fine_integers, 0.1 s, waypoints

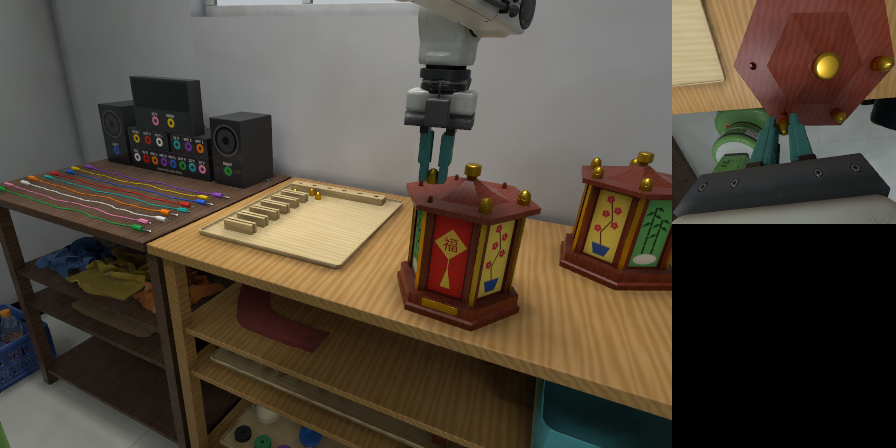R 486 -385 240, 0 0 -100, 12 -99 0, 18. Base. Camera -140 -537 415, 82 42 -39, 46 -89 3
48620,-38473,24045,31335,1811,8,1790,0,0,0

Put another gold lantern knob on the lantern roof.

48620,-38473,22545,31301,1866,-24,1000,50,-57,11
